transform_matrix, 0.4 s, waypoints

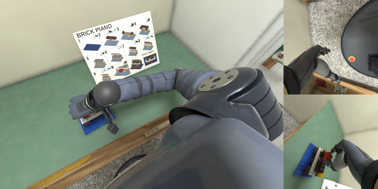R 418 -43 942, 43 -16 -89, 35 94 0, 14, tips 15 27 124, 15 67 125, 7 45 63, -10 42 56, -22 41 51. L 32 271 460, -72 -21 -66, -53 -44 72, 96, tips 15 12 123, 21 -106 124, 4 -106 125, -13 -107 122, -28 -104 102. Base. Head -43 58. Camera 100 -47 1436, 39 -36 -85, -69 -73 0
right matrix: -0.834 0.352 0.425 0.418 0.314 0.936 -0.159 -0.043 -0.454 0.001 -0.891 0.942; gripper: 0.014; thumb: 0.015 0.027 0.124; index: 0.015 0.067 0.125; middle: 0.007 0.045 0.063; ring: -0.010 0.042 0.056; little: -0.022 0.041 0.051
left matrix: 0.442 -0.532 -0.723 0.032 -0.872 -0.445 -0.206 0.271 -0.212 0.721 -0.660 0.460; gripper: 0.096; thumb: 0.015 0.012 0.123; index: 0.021 -0.106 0.124; middle: 0.004 -0.106 0.125; ring: -0.013 -0.107 0.122; little: -0.028 -0.104 0.102
base: 0.000 0.000 0.000
head: -0.758 1.012

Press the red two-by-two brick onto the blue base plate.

right matrix: -0.872 0.214 0.440 0.399 0.192 0.977 -0.094 -0.049 -0.450 0.002 -0.893 0.864; gripper: 0.000; thumb: 0.020 0.064 0.108; index: 0.022 0.030 0.108; middle: 0.007 0.044 0.063; ring: -0.011 0.042 0.056; little: -0.021 0.041 0.051
left matrix: 0.442 -0.532 -0.722 0.032 -0.872 -0.445 -0.206 0.271 -0.212 0.721 -0.660 0.460
